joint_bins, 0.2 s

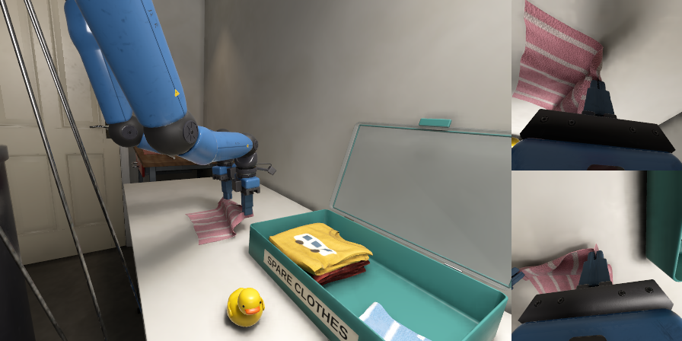R joints -35 21 65 -3 -83 -143, 494 59 856, 8 -1 -100, -3 -100 1, 3. L joints 4 7 86 6 -88 -76, 495 223 855, 8 -10 -99, 95 31 5, 2. Torso joints 793. Base. Camera 120 -599 1169, 50 83 -22, 86 -50 6

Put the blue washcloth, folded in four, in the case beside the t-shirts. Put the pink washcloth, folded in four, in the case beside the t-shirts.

133 144 95 130 142 124 9 127 140 105 129 138 126 8 128 128 128 128
